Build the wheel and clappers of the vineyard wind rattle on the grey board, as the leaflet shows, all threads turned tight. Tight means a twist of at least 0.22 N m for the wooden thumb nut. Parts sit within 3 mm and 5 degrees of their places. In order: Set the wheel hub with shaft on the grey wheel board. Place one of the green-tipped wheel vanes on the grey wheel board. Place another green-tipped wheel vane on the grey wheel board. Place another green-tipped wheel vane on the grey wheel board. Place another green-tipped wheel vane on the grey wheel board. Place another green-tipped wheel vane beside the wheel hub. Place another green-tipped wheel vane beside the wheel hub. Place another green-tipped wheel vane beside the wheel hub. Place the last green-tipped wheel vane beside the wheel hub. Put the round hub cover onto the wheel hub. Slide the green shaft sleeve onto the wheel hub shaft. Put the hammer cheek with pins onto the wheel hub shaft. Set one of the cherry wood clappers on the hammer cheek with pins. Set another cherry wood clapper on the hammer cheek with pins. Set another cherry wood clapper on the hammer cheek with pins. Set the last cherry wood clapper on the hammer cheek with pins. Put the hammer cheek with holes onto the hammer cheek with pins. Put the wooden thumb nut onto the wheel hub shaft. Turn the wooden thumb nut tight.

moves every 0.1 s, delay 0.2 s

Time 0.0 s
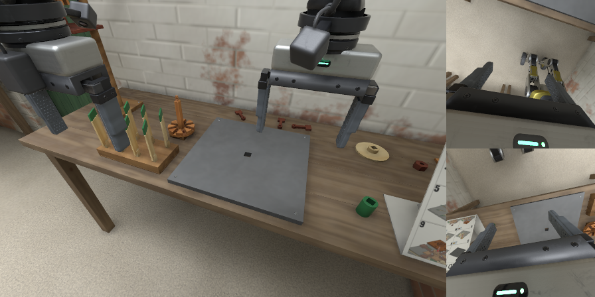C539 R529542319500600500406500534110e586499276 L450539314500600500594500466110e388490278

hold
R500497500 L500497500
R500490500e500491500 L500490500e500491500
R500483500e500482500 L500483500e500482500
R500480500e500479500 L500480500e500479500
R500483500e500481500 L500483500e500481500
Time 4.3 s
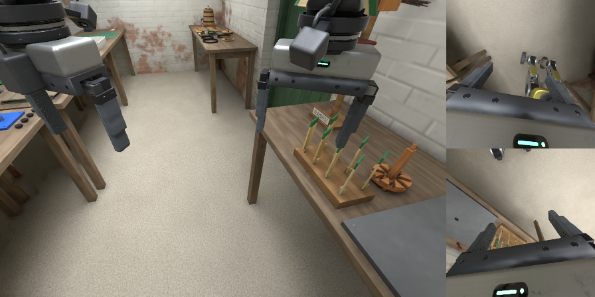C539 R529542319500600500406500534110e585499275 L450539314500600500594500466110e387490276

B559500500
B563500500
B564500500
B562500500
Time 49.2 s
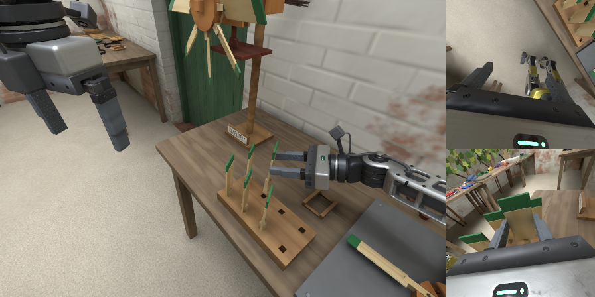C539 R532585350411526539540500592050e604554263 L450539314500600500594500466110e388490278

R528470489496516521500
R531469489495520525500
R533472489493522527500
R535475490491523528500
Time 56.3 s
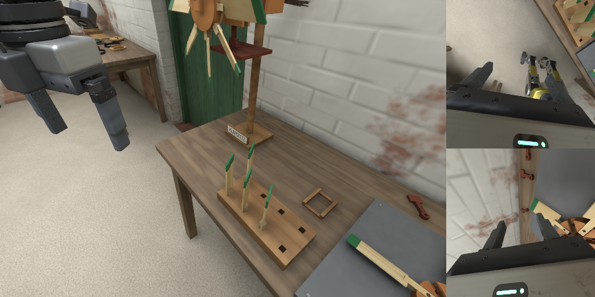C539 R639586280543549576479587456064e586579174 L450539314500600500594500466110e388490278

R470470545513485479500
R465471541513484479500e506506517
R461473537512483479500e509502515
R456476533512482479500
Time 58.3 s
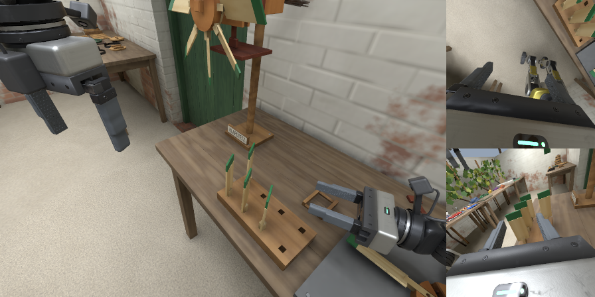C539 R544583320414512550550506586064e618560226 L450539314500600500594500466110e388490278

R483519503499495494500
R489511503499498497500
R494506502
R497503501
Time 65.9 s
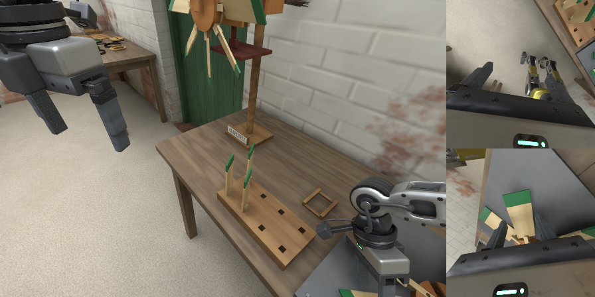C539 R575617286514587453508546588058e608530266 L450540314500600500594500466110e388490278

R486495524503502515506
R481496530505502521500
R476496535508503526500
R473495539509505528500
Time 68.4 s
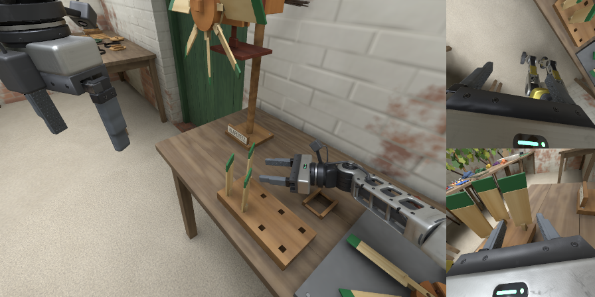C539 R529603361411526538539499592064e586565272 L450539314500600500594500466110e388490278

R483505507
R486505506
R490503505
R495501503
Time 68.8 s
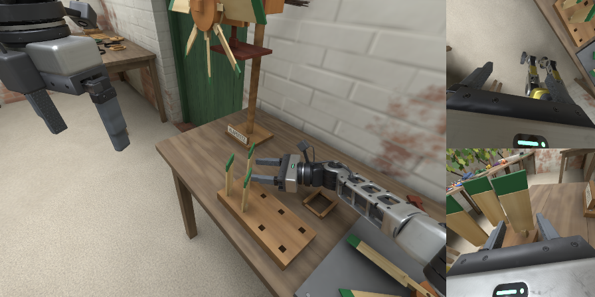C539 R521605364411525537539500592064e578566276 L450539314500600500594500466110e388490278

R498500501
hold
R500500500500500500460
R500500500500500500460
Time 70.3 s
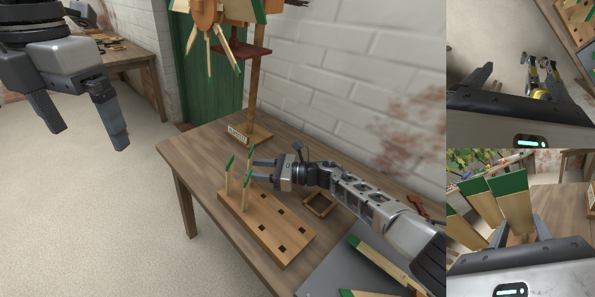C539 R519606365411525537539500592050e574566277 L450539314500600500594500466110e388490278

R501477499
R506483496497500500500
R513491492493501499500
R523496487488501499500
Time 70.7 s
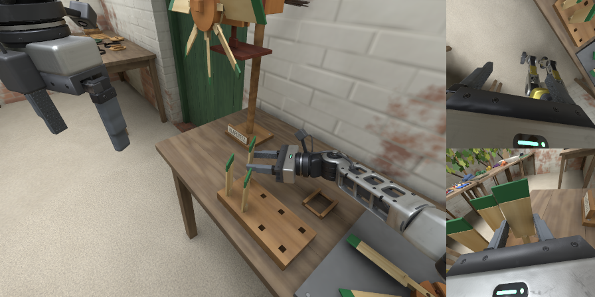C539 R519597365411525538539500592051e582562276 L450539314500600500594500466110e388490278

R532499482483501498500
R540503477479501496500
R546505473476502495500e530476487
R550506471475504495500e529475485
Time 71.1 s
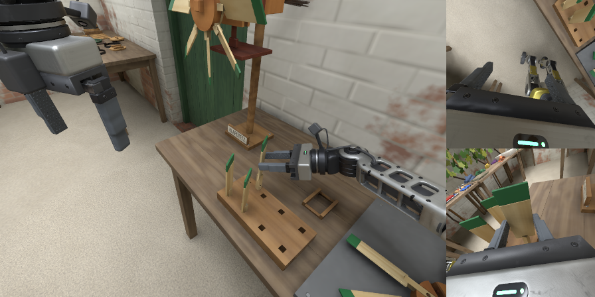C539 R529593359412534534541515590050e592557272 L450539314500600500594500466110e388490278

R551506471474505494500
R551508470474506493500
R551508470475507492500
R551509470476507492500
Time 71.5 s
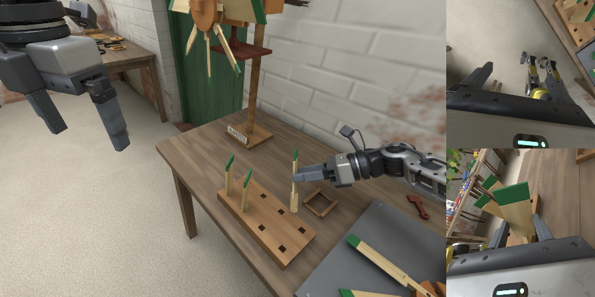C539 R550596347417551523548544576050e605547265 L450539314500600500594500466110e388490278

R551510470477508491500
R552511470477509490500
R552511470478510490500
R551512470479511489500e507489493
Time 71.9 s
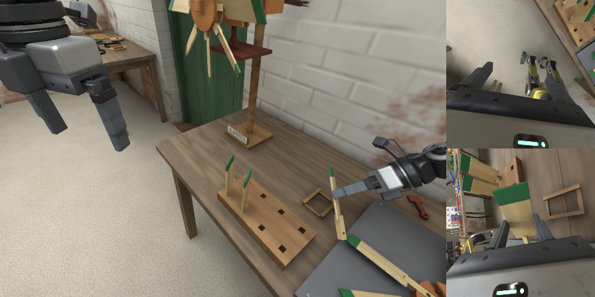C539 R573600333427567510562561549050e612540259 L450539314500600500594500466110e388490278

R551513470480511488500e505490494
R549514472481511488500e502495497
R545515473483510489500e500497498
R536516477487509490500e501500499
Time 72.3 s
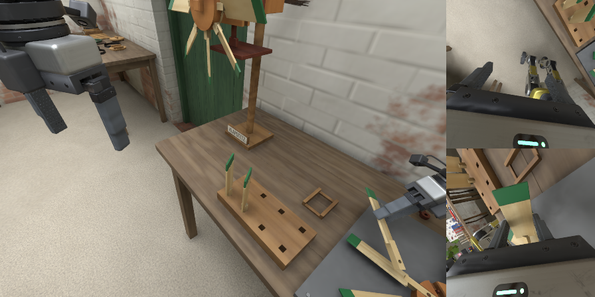C539 R596605319439579497578560517050e615536255 L450539314500600500594500466110e388490278

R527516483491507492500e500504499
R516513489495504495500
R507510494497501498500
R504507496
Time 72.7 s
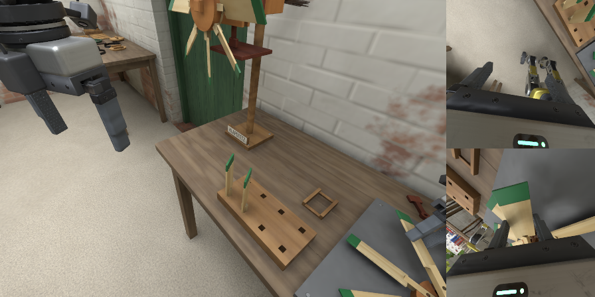C539 R613612309450586488587549494050e615536255 L450539314500600500594500466110e388490278

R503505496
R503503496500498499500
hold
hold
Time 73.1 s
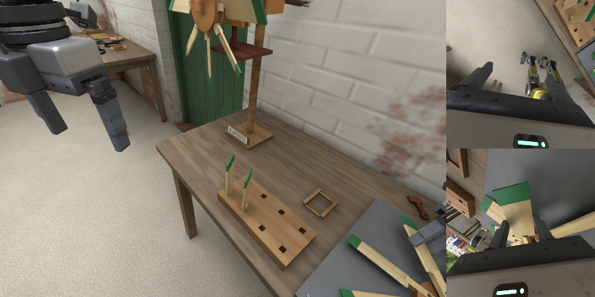C539 R615615308451586487587548489050e615538255 L450540314500600500594500466110e388490278

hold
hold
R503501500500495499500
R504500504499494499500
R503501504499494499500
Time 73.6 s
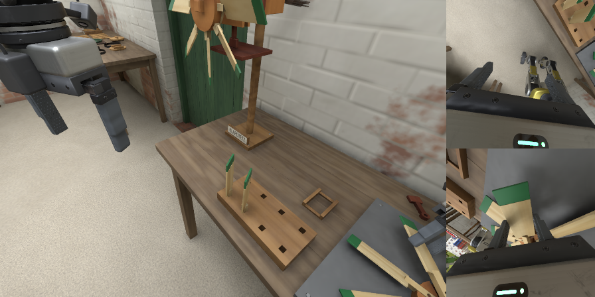C539 R615615308451586487587548489050e615538255 L450540314500600500594500466110e388490278

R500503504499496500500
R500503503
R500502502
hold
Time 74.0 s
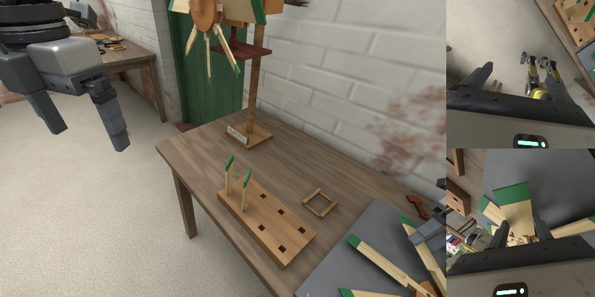C539 R616616310453586482588547494050e611540260 L450540314500600500594500466110e388490278

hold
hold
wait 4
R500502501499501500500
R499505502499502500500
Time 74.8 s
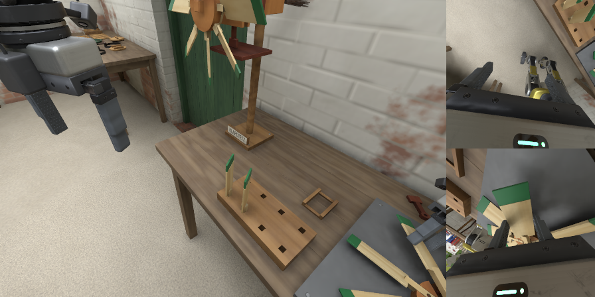C539 R616616310453586482588547494050e610541261 L450540314500600500594500466110e388490278

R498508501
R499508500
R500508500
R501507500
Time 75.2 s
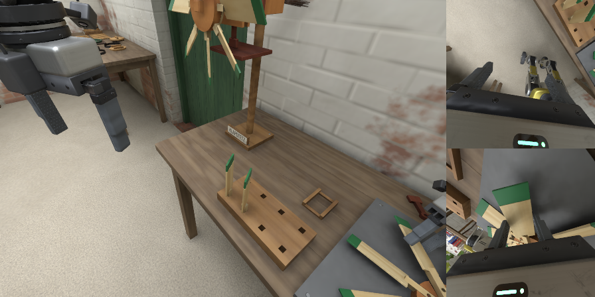C539 R616618310452586482588547492050e608543263 L450540314500600500594500466110e388490278

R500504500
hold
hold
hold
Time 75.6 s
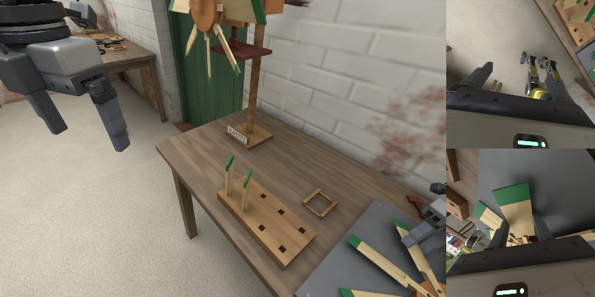C539 R615621310452586482588547492050e606546264 L450540314500600500594500466110e388490278

hold
R500499500500500500510
R500498500500500500508
hold
R501499500
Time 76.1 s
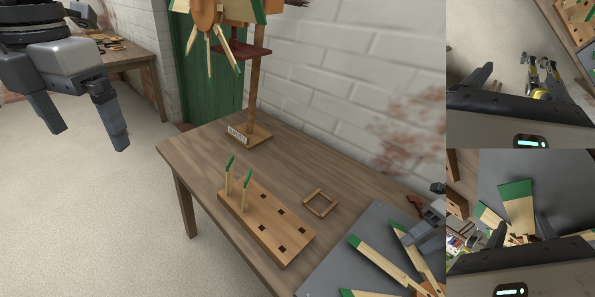C539 R616621310452586482588547492060e607545264 L450540314500600500594500466110e388490278

R505492502
R508484503
R507482504
R503485504
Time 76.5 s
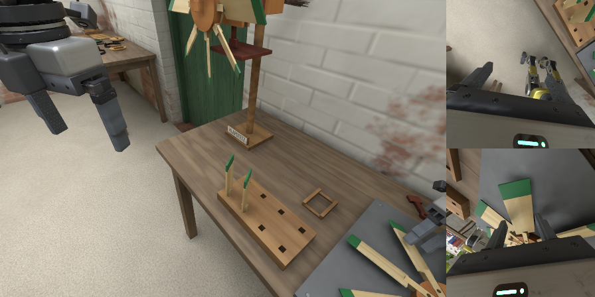C539 R617618311452586482588547492058e606545264 L450540314500600500594500466110e388490278

R495485505501498501500
R486485507504495501506
R474486510509490502500
R462488514514485504500
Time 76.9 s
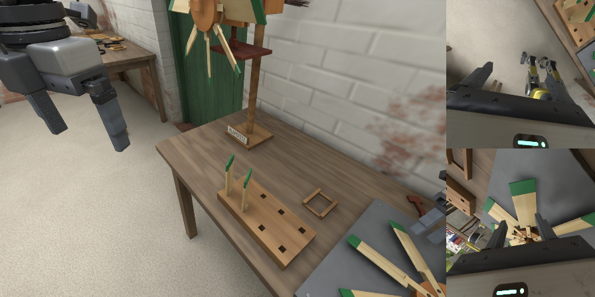C539 R617611313452586482588548495062e607541265 L450540314500600500594500466110e388490278

R453491516518482505500
R448494516520481505500
R446496516522481506500e506496491
R446497515523482507500e504500494
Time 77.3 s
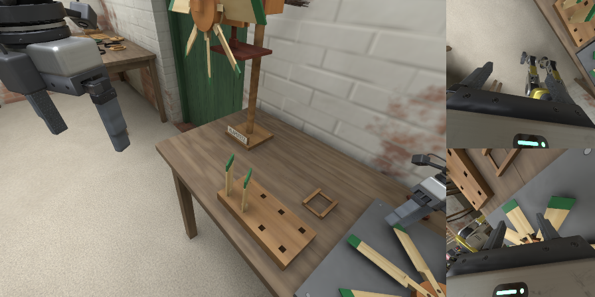C539 R599606319451587491583550527064e613534259 L450540314500600500594500466110e388490278

R445496514523484508500e503504494
R444495514523486508500e501507497
R445494513523488508500e501510496
R444492512523489509500e499512499
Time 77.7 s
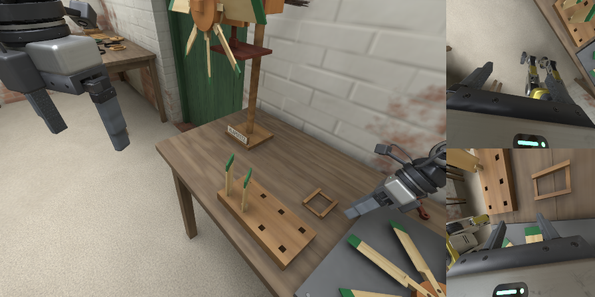C539 R574604326443582506566541563064e615534256 L450539314500600500594500466110e388490278

R444490510522490509500
R444489509522491509500
R446488507520493508500
R449488505518494508500
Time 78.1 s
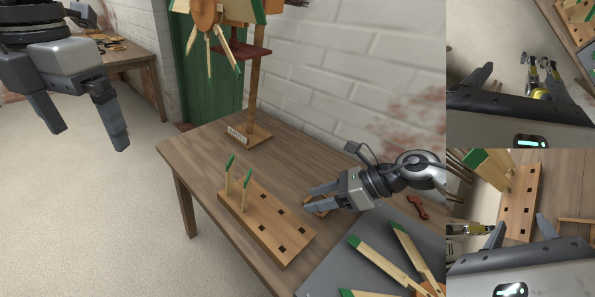C539 R550600331431569522549522584064e614539256 L450540314500600500594500466110e388490278

R457490504515495507500
R466493503511497505500
R476496503507498503500
R484500502504499502500
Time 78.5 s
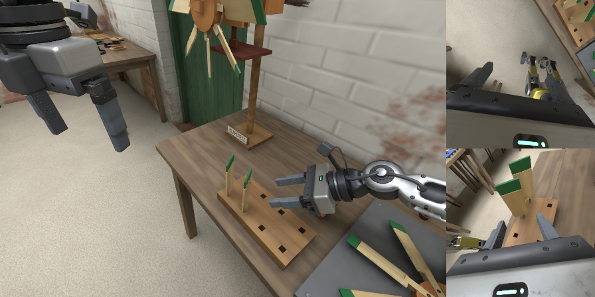C539 R529595334422554532540504591064e611546258 L450540314500600500594500466110e388490278

R492501501
hold
hold
hold
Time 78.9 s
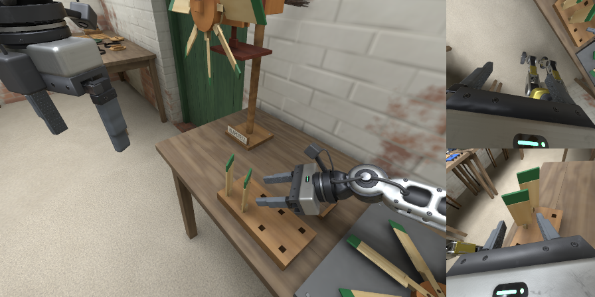C539 R523595335420550534539500592064e608549260 L450540314500600500594500466110e388490278

hold
R494504504
R488508507501501500500
R485510507
R486510506
R488508505
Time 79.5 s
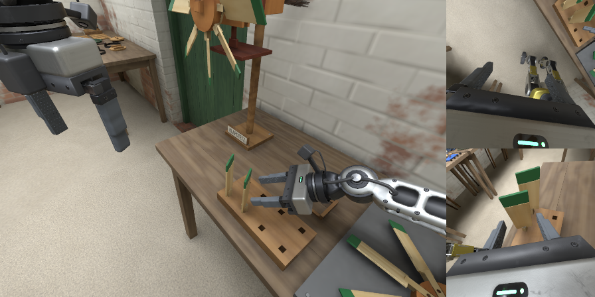C539 R519597336421550534540500592064e606550262 L450540314500600500594500466110e388490278

R490506503
R495503502
hold
hold
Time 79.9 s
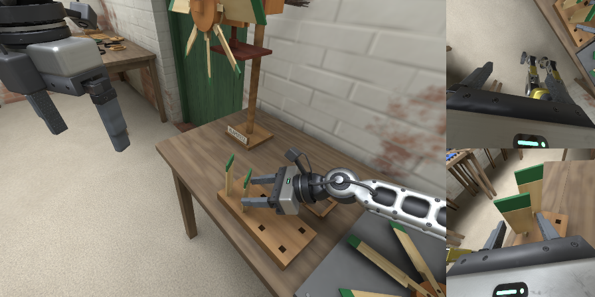C539 R514600338421550534540500592064e602552266 L450540314500600500594500466110e388490278

R500500500500500500460
R500500500500500500460
R500500500500500500460
R500500500500500500490
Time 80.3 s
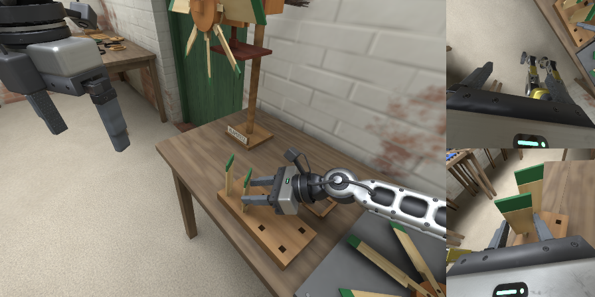C539 R514600339421550535540500592050e602552266 L450540314500600500594500466110e388490278

R500500500500500500490
R500500500500500500490
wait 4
R500490500e503490502
R500479500e505482503
R500475500e505482502
R501476500499500501500e505483501
R508481501497503501500e507484498
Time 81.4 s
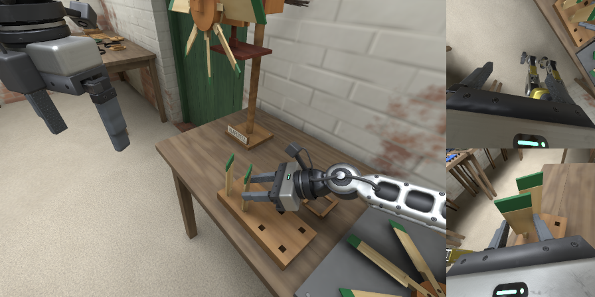C539 R514596339421550535540500592050e603548267 L450539314500600500594500466110e388490278

R517488502493506502500
R527494503488511503500
R537498504483515504500
R546502503478519506500
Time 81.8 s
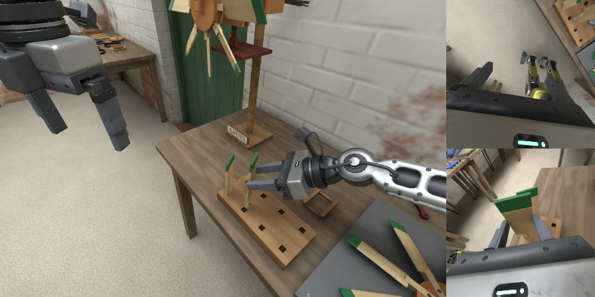C539 R518587339421551536544506590050e606541266 L450539314500600500594500466110e388490278

R552506501475523507500
R554507498475524507500
R555508495476524508500
R556510492476524508500e513488479
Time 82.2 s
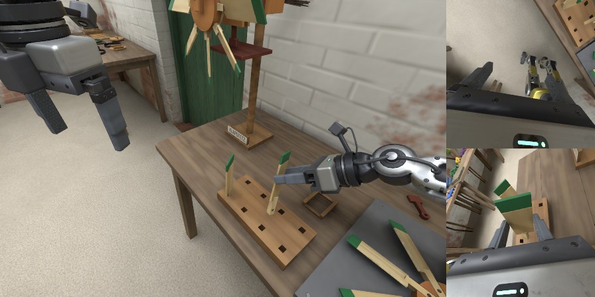C539 R538588340428556541565536567050e613536259 L450539314500600500594500466110e388490278

R555510490477524508500e512488478
R555510487478524508500e511490478
R555511484479524508500e511492476
R554510482481523508500e510494476
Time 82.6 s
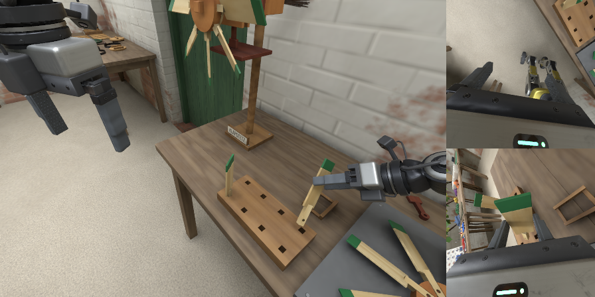C539 R562592337436563544576562521050e619531249 L450540314500600500594500466110e388490278

R554510479482522508500e509497476
R553509476483522508500e508497475
R553509474484521508500e507497475
R552508471485520508500e506498475
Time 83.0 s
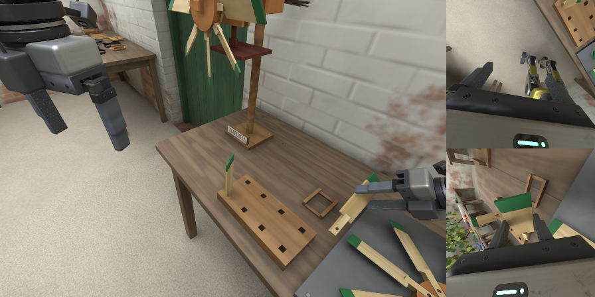C539 R584596330443568546568570480050e623528238 L450539314500600500594500466110e388490278

R550509468486520507500e504498475 Le500501500
R548508466487520507500e504501473
R548506465488519507500e502504474
R546506462489518506500e501504474
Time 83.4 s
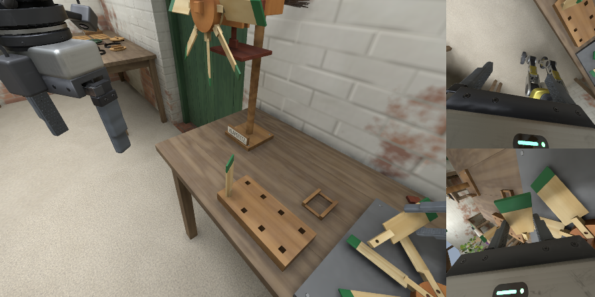C539 R610601315450573547543568440050e625528226 L450540314500600500594500466110e387490278

R544507460490517506500
R542507457491516506500
R539509456491515505500
R532512457492513504500
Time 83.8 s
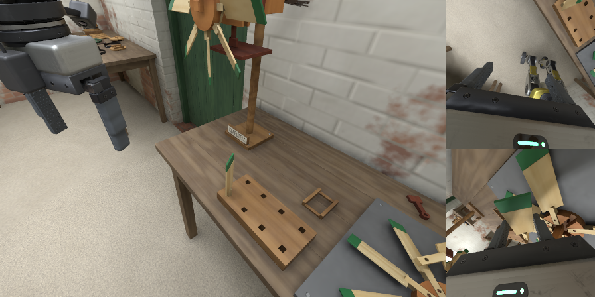C539 R630603298456576547516559421050e626529214 L450539314500600500594500466110e388490278

R524514462494511503500
R513517471496508502500
R504519481498504501500
R499515491499502501500
